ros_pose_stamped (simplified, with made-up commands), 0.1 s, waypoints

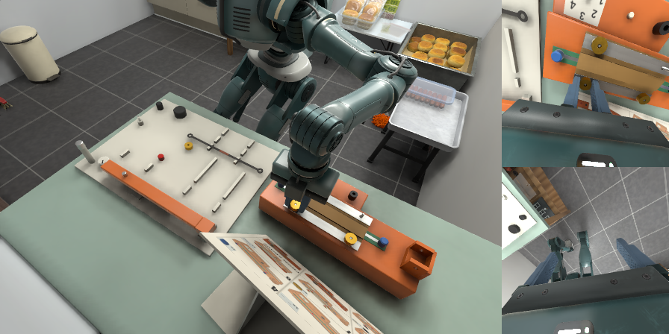R 357 -214 268, 0 0 -100, 0 -100 0, 110. L 390 577 84, 0 2 -100, -32 95 2, 21. Base. Camera 649 726 561, -41 -46 -79, -77 64 2
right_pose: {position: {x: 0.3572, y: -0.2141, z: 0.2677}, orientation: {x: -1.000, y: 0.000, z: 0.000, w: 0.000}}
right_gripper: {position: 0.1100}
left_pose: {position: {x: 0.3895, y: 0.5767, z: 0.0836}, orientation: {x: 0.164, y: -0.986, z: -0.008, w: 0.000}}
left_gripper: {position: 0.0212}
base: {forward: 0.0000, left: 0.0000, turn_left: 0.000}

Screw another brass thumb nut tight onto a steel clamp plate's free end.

right_pose: {position: {x: 0.3572, y: -0.2141, z: 0.2678}, orientation: {x: -1.000, y: 0.000, z: 0.000, w: 0.000}}
left_pose: {position: {x: 0.3898, y: 0.5768, z: 0.0829}, orientation: {x: -0.190, y: -0.982, z: -0.009, w: 0.003}}
left_gripper: {position: 0.0000}
base: {forward: -0.0002, left: 0.0000, turn_left: 0.000}
